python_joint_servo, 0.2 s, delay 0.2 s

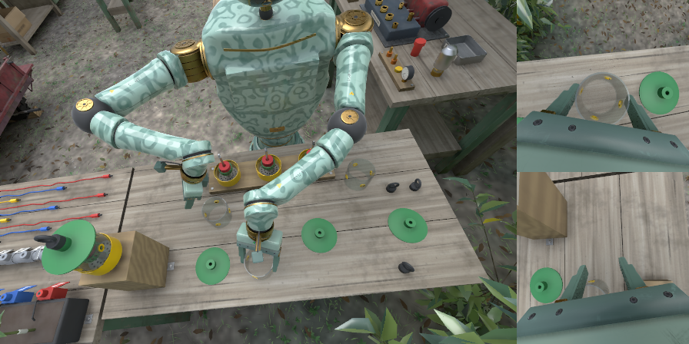R joints 110 53 -110 125 120 -127 16, 428 -314 934, 8 -46 -88, -99 -17 0, 57. L joints 91 -10 -94 50 85 -73 -113, 638 -109 886, 44 -16 -88, -34 -94 0, 83. Torso joints 279. Base. Camera 758 -33 1581, -51 -7 -86, 8 99 -12
right.servo_j([1.924, 0.917, -1.920, 2.173, 2.093, -2.211, 0.284])
right.gripper.move(0.057)
left.servo_j([1.589, -0.173, -1.633, 0.875, 1.482, -1.282, -1.968])
left.gripper.move(0.083)
torso.move(0.279)
base.move(0.000, 0.000, 0.000)

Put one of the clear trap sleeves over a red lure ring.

right.servo_j([1.926, 0.917, -1.920, 2.174, 2.094, -2.211, 0.285])
left.servo_j([1.691, -0.094, -1.640, 1.076, 1.565, -1.381, -1.833])
left.gripper.move(0.080)
